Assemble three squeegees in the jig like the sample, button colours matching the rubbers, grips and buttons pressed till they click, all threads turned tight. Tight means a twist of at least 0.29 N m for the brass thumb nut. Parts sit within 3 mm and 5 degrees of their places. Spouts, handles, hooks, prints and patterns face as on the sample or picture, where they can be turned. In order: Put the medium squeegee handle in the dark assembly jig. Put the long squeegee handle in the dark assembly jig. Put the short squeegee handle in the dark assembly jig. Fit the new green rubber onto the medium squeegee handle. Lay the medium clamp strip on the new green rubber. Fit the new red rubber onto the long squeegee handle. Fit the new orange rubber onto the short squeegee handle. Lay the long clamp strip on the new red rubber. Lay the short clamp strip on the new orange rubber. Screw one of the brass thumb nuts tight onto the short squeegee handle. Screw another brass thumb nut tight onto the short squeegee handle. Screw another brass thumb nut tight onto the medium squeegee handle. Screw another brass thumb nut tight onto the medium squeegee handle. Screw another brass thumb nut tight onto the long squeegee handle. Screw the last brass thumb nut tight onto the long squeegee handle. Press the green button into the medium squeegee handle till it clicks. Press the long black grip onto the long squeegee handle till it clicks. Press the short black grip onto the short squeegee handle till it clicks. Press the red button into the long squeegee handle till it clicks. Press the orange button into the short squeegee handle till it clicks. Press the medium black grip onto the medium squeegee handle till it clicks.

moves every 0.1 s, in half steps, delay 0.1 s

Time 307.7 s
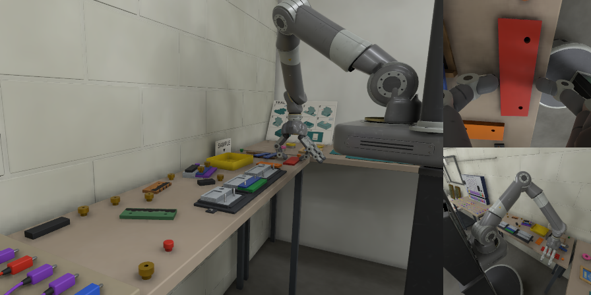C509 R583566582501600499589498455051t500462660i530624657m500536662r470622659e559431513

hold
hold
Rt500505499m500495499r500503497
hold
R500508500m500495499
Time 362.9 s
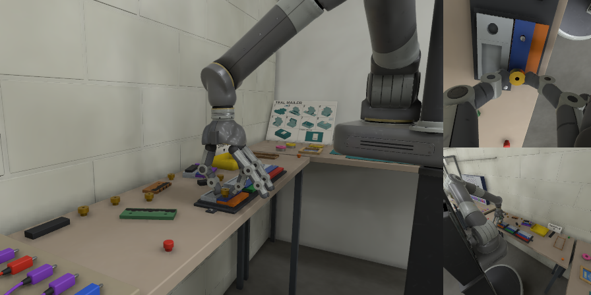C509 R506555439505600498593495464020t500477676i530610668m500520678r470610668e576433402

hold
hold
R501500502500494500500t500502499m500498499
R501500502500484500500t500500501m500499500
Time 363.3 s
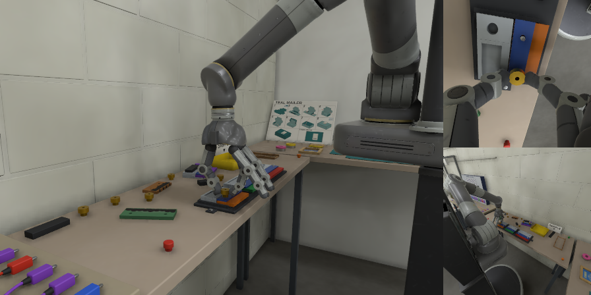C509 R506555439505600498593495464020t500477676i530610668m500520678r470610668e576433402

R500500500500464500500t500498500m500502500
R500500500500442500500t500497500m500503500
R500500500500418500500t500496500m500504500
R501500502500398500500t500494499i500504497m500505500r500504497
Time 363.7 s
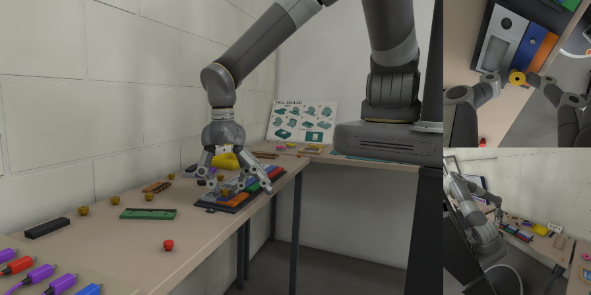C509 R506555439505600500600495498024t500475677i530610668m500523678r470610668e576430405

R500500500500390500500i500509494r500509493
R500500500500388500500t500497499i500511492m500502500r500511492
R502498499500388500500t500499500i500509493r500509493
R502498499500388500500i500505495r500506495
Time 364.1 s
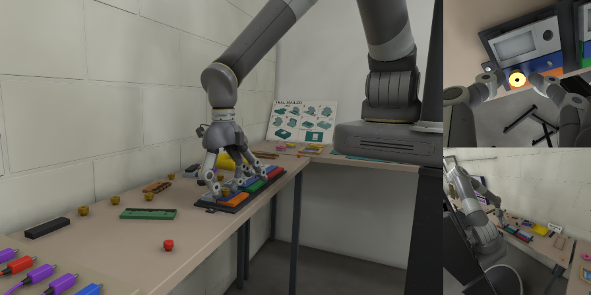C509 R506556439504600503575495566033t500471676i530619662m500527678r470618662e575422415

R500498500500390500500i500503497
R500500500500390500500i500503497r500503497
R501500502500388500500i500503497
R501500502500388500500
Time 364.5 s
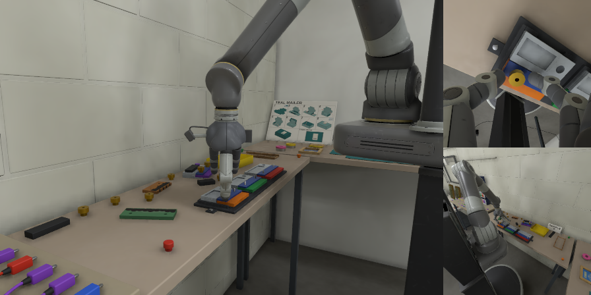C509 R506556439499600505487495599033t500470676i530621660m500527678r470622659e574415425

R501498502500390500500i500503497r500504496
R500498500500390500500i500503497
R502500499499390498500
R501500502499390498500i500503497e491490549
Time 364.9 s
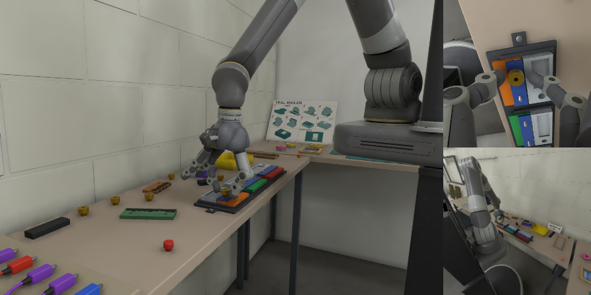C509 R506555439496600503416494554033t500470676i530619662m500527678r470622659e572411437

R499500503500388500500i500503497
R500500500500388500500i500503497
R500500500499392498500i500507494
R501500502499394498500
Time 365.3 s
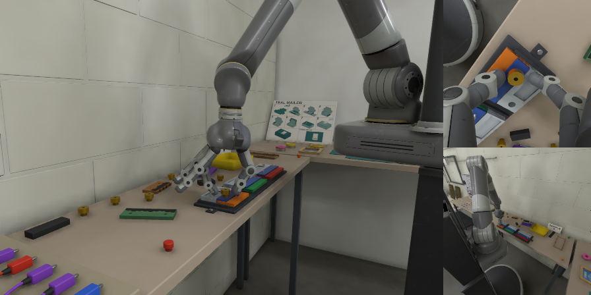C509 R506556439495600499404495471033t500470676i530617663m500527678r470622659e570409448

R501498502498394501500i500508493
R500498500498394501500i500503497
R500500500500392500500
R498502501499390498500e483508535
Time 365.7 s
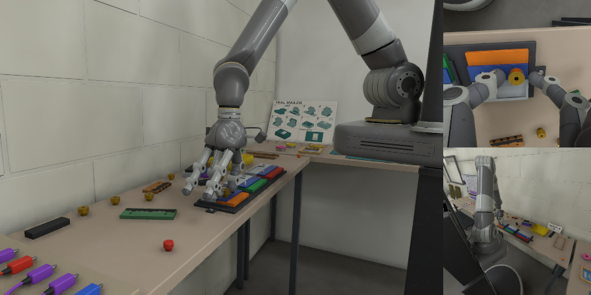C509 R506555439497600495456495410033t500470676i530625657m500527678r470622659e567409459

R500500500499390498500
R500500500500388500500
R498500501500388500500
R500500500500388500500
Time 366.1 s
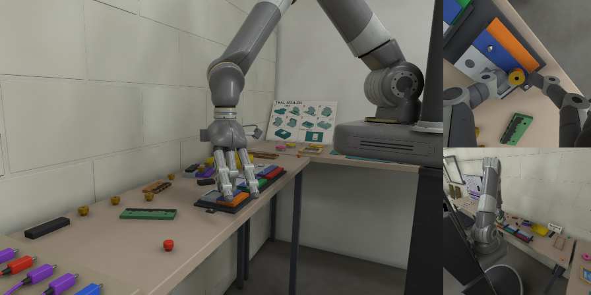C509 R506555439501600495530495405033t500470676i530625657m500527678r470622659e564411467

R500500500500388500500
R502500499500392500500
R500500500500410500500
R500500500500434500500
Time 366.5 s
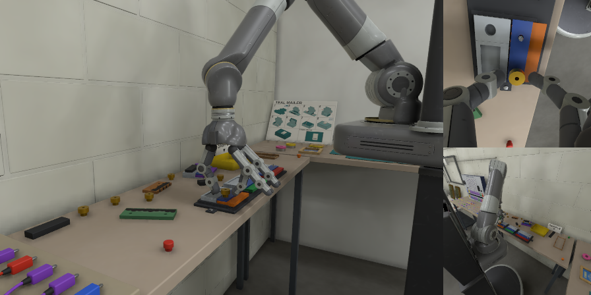C509 R506555439505600498595495468033t500470676i530625657m500527678r470622659e561414475

R502500499500462500500
hold
hold
R501500502500504500500t500503500m500498500r500503497
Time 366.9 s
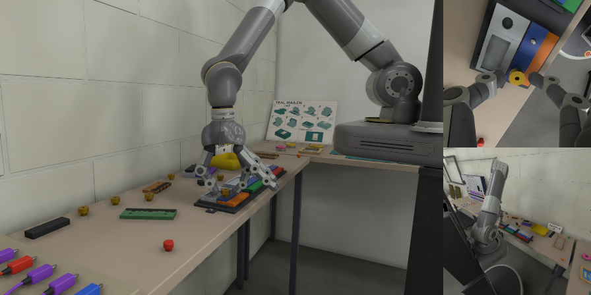C509 R506555439505600500600495492033t500470676i530625657m500527678r470622659e560415477

R499500503500506500500t500505500m500495500
R500500500500510500500t500505500
R500500500500518500500t500505500m500495500
R500500500500538500500t500505500m500495500
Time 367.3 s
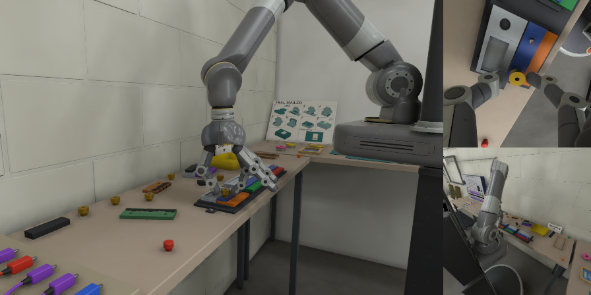C509 R506555439505600499599495486025t500475676i530625657m500523678r470621660e560415477

R500500500500558500500t500503499i500498502m500496499r500502498e507492480
R500500500500582500500i500493506r500499500
R502500499500602500500t500503499i500493506m500495498r500498501
R501500502500610500500i500493506r500499501
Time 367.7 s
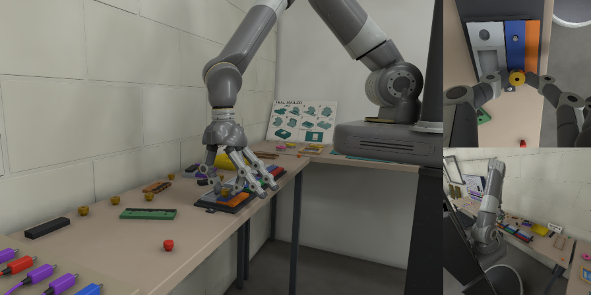C509 R506556439504600497578495438020t500477676i530621660m500520678r470618663e561413473

R501500502500612500500i500494505m500496499r500501499
R500500500500612500500
R500500500500612500500i500498501r500501499
R500500500500612500500i500500499r500497502e518490455
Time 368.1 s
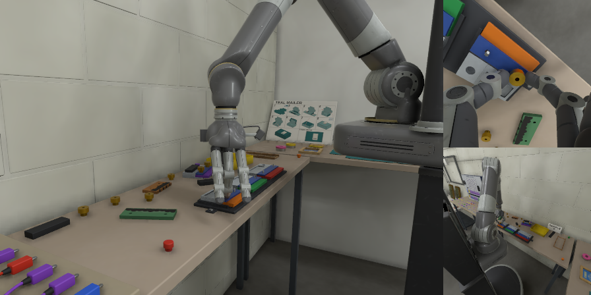C509 R506556439501600495515495401020t500477676i530615665m500520678r470617664e564411467

R500498500500610500500i500500499r500496503
R500500500500610500500i500497502
R500500500500612500500r500497502
R500500500500612500500
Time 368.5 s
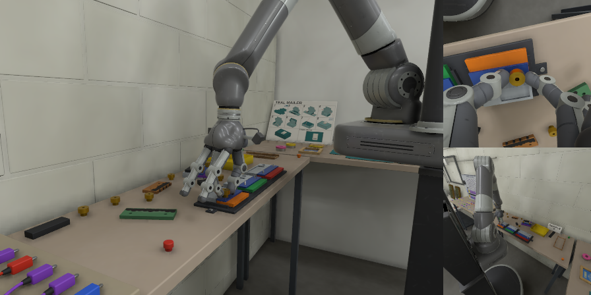C509 R506556439496600496427495432020t500477676i530613666m500520678r470613666e567409457

R500500500500612500500
R500500500502610499500r500498501
R500500500502610499500e512506440
R500500500501612502500
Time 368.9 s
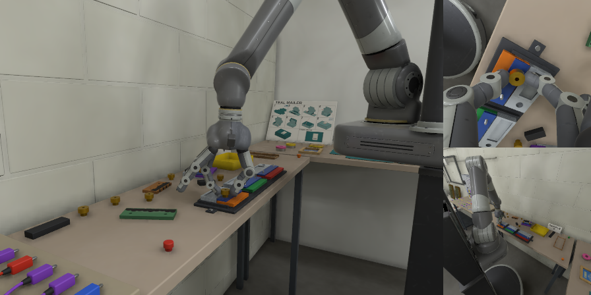C509 R506556439495600500401495511020t500477676i530611668m500520678r470611668e570409447

R500500500501612502500
R498500501500610500500
R498500501500610500500
R500500500500612500500
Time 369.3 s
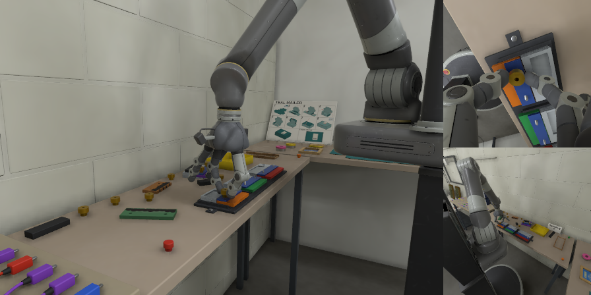C509 R506556439497600504435495576020t500477676i530611668m500520678r470610668e572411435

R500500500502612499500e508526442
R498500501502610499500
R500500500500610500500
R501500502500610500500
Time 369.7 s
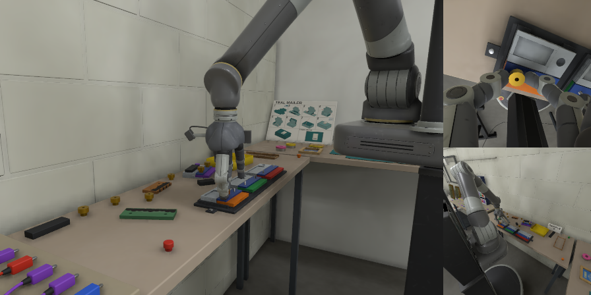C509 R506556439502600505526495596020t500477676i530611668m500520678r470610668e574417423

R501500502500610500500
R500502500501610502500
R500500500502612499500e505540449
R501500502502612499500
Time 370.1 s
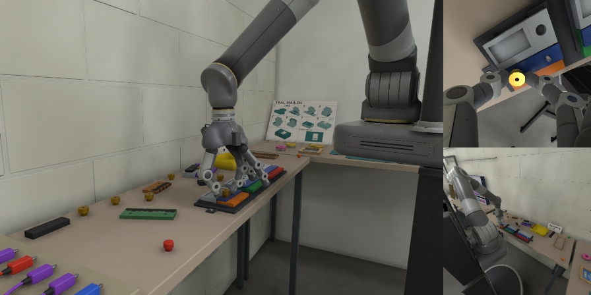C509 R506556439504600502590495543020t500477676i530611668m500520678r470610668e575423413

R501502502500606500500
R501500502500586500500
R501500502500560500500
R500500500500532500500
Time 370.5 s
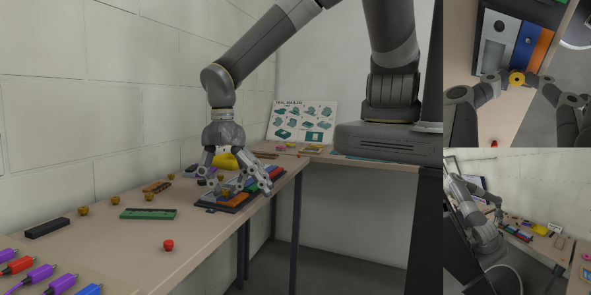C509 R506556439505600499596495472020t500477676i530611668m500520678r470610668e576431404

hold
hold
R500500500500492500500m500497499
R500500500500484500500t500501500m500499500
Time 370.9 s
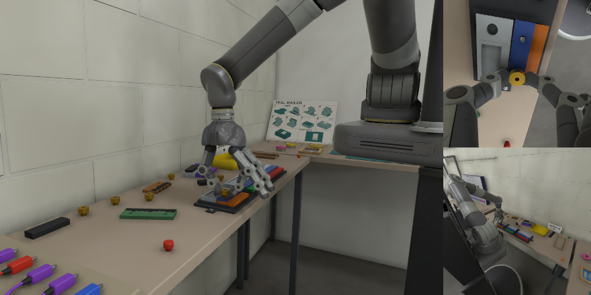C509 R506556439505600498593495464020t500477676i530611668m500520678r470610668e576433402

R501500502500464500500t500499500m500501500
R501500502500442500500t500498500m500502500
R500500500500418500500t500496500m500503500
R500500500500398500500t500495500m500504500
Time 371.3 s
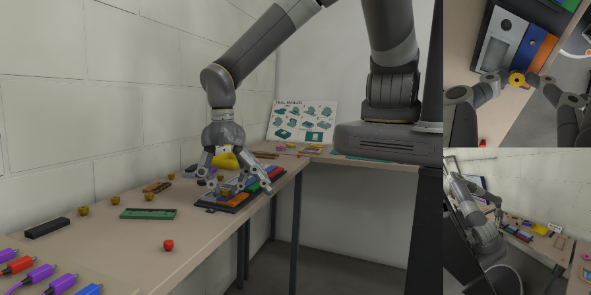C509 R506556439505600500600495498023t500476676i530611668m500522678r470610668e576430405

R500500500500390500500t500495500i500507495m500505500r500507495
R502498499500388500500t500497500i500510493m500503500r500511492
R502498499500388500500i500510492m500502500r500511492
R500500500500388500500i500507494r500508494
